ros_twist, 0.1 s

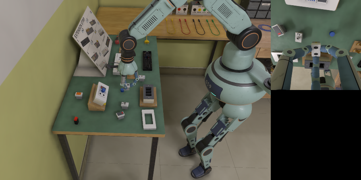R 534 -83 901, 1 -1 -100, -71 -71 0, 21, tips 0 -19 146, 17 10 146, -15 9 146. Base. Camera 797 735 1628, -26 -70 -66, -94 34 2

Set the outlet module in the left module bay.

twist: {linear: {x: -0.231, y: 0.110, z: 0.001}, angular: {x: 0.00, y: -0.02, z: -0.25}}
gripper: {position: 0.006}
thumb: {thumb_x: 0.000, thumb_y: 0.000, thumb_z: 0.000}
index: {index_x: 0.000, index_y: 0.000, index_z: 0.000}
middle: {middle_x: 0.000, middle_y: 0.000, middle_z: 0.000}
cmd_vel: {linear: {x: 0.000, y: 0.000}, angular: {z: 0.00}}
